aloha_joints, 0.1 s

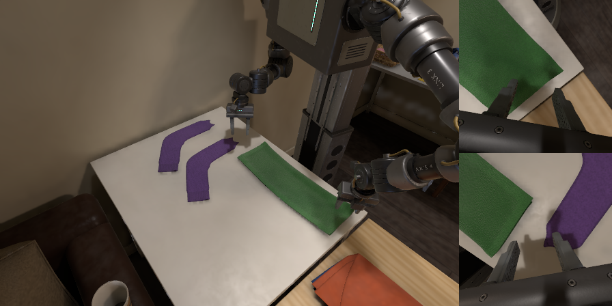R joints -17 4 -36 120 37 -92 -62, 269 -93 887, 9 23 -97, 87 -50 -4, 52. L joints 39 74 -122 120 -15 -31 -21, 107 396 864, -10 -17 -98, -77 63 -3, 54. Torso joints 939. Base. Camera 702 740 1627, -31 -67 -68, -91 42 0
[0.685, 1.298, -2.124, 2.101, -0.258, -0.535, -0.375, 0.49, -0.301, 0.071, -0.621, 2.096, 0.641, -1.609, -1.082, 0.47, 0.939, 0.000, 0.000, 0.000]

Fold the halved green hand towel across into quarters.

[0.705, 1.287, -2.120, 2.097, -0.301, -0.547, -0.509, 0.49, -0.277, 0.084, -0.617, 2.097, 0.676, -1.599, -0.971, 0.47, 0.939, 0.000, 0.000, 0.000]
